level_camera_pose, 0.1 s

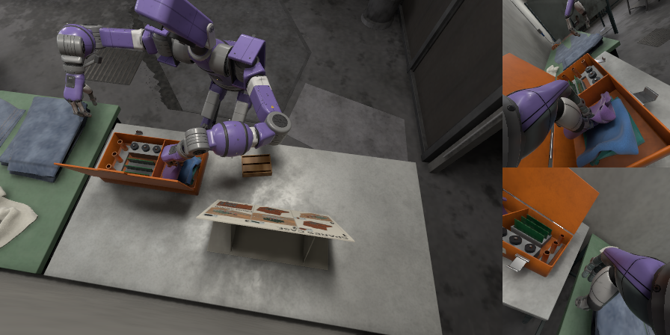R -616 802 673, 0 100 0, -24 0 -97, 40, tips 15 19 125, 24 75 126, 6 74 125, -10 41 66. L -268 875 474, -3 100 0, 99 3 -15, 0, tips 14 -37 125, 24 -50 126, 7 -51 126, -10 -43 56. Base. Camera 955, 1 89 46, 100 -1 0
R346701418500600500476500403040t500500500i500500500m500500500r500500500 L433719368497600500599503485000t500500500i500500500m500500500r500500500 B500500500

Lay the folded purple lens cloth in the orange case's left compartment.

L434719368498600500599502486000t505462481i494517491m497518489r500501500
